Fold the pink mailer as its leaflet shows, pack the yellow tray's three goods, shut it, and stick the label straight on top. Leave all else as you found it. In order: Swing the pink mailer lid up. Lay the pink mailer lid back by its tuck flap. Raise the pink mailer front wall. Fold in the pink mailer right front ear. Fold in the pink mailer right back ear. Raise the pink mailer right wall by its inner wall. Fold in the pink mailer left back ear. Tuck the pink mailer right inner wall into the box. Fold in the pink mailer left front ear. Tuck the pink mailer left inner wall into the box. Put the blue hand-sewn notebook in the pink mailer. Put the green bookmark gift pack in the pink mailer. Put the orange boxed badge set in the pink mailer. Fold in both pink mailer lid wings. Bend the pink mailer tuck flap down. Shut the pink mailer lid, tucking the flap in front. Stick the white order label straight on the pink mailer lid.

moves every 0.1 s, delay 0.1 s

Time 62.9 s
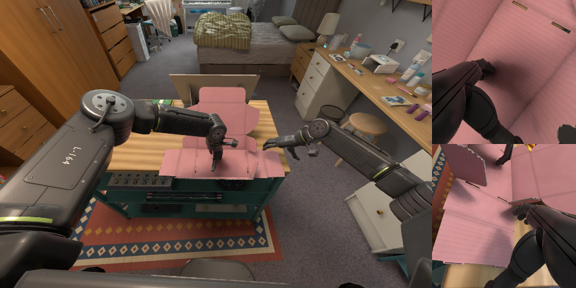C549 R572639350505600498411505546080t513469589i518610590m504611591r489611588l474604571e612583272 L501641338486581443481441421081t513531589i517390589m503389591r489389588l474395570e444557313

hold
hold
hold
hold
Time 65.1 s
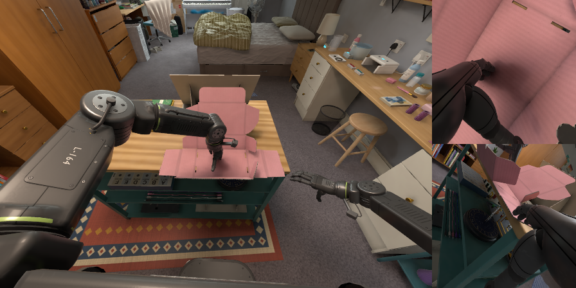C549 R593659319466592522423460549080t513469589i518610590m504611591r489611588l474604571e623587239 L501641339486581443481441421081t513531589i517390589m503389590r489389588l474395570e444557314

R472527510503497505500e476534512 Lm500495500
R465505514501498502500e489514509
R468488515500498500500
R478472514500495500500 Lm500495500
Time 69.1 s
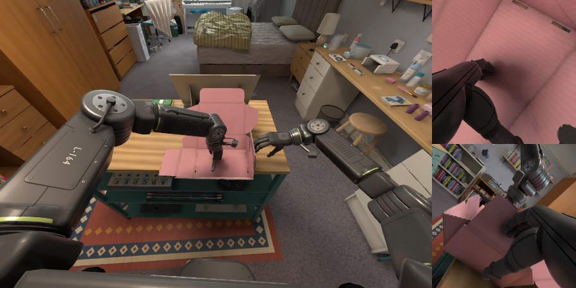C549 R547627345453588501412453502047t513511607i518569606m504573605r489578602l476580590e605591276 L501641338486581443481441421081t513531589i517390589m504389590r489389588l474395570e444557313

R481512500t499482498i500514500m500507501 Lm500494500
R500503500
R524492500500500499500t499470500
R543486500r500501500e517483496
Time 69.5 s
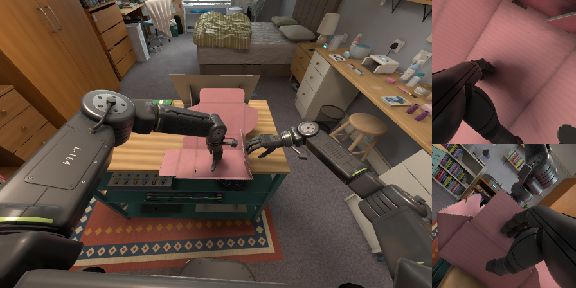C549 R543629345453588501412453501054t512508606i518574606m504576606r489578602l476580590e602593277 L502641338486581443481441421081t513531589i517390589m504389590r489389588l474395570e444557313

R556488499e520478496
R564498499e518477498
R556504499m499502500e511483500
R537504500
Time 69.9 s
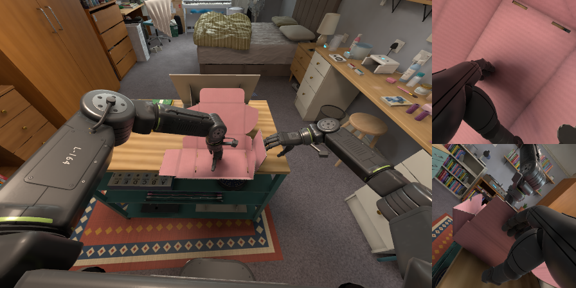C549 R558626345453588501412453501064t513501605i518578606m504577606r489579602l476580590e607588276 L501641338486581443481441421081t513531589i517390589m503389590r489389588l474395570e444557313

Lm500493500
Rm500500499
hold
hold
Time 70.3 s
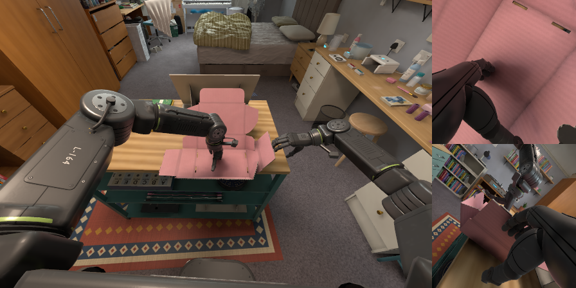C549 R567627345453588501412453501065t513500605i518578606m503578605r489579602l476580590e609585276 L501641339486581443481441421081t513531589i517390589m503389591r489389588l474395570e444557313

hold
hold
R499501501
hold
hold
Lm500493498
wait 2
R509487499500503495500t500494500i500506500m500506501r500506500l500504498 L488491496497501500500e486502499
R515474498499506489500t500492500i500508500m500509501r500508500l500505498 L477475496500504499500e468491497
R504466497498509483500 L460469498507507497500
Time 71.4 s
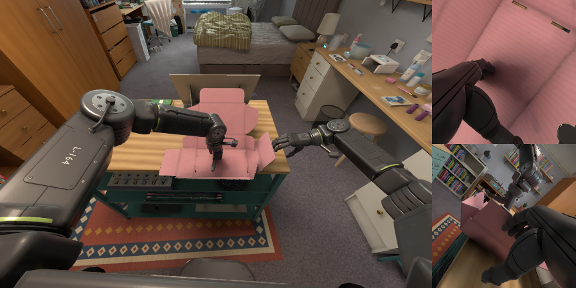C549 R568627345454589501411454502068t513499605i518580606m503579605r489580602l476581589e609585275 L501641338486581443481441421081t513531589i517390589m504388591r489389588l474395570e443556313

R483466496497510480500m500503500l500502499 L448471499513510495500m500504501
R465470495496511479500 L440479498517512494500m500506501
R455474497496512479500e502477508 L437486500518513493500
R451476499497512479500 L439493506517515492500m500503500
